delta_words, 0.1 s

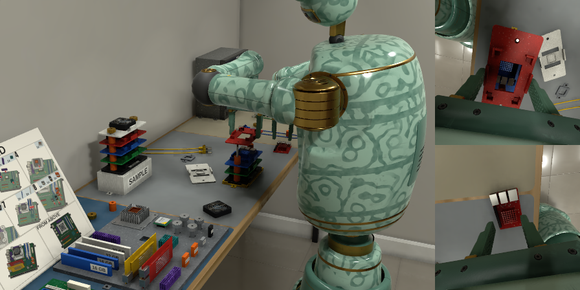R 238 646 1874, -1 100 -1, 96 0 -26, 46. L 90 549 1626, -3 100 -6, -93 0 38, 75. Base. Camera 698, 0 34 94, 100 -1 0

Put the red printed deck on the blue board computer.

R right 0 L down 6 near 1 close 6 B500500500
